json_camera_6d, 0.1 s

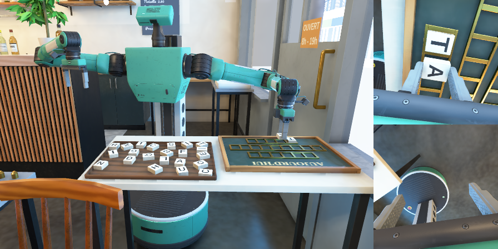R -532 -192 1213, 1 95 30, -90 -12 41, 110. L 428 41 1125, 1 95 30, -4 30 -95, 43. Base. Camera 429, -1 -95 -30
{"right": {"position": [-0.532, -0.192, 1.213], "rotation": [-0.432, 0.271, -0.860, -0.902, -0.122, 0.414], "gripper": 0.110}, "left": {"position": [0.428, 0.041, 1.125], "rotation": [0.999, 0.004, -0.042, -0.042, 0.297, -0.954], "gripper": 0.043}, "base": [0.000, 0.000, 0.000]}

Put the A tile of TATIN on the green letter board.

{"right": {"position": [-0.532, -0.192, 1.213], "rotation": [-0.432, 0.271, -0.860, -0.902, -0.121, 0.414], "gripper": 0.110}, "left": {"position": [0.427, 0.041, 1.125], "rotation": [0.999, 0.007, -0.045, -0.045, 0.297, -0.954], "gripper": 0.034}, "base": [0.000, 0.000, 0.000]}
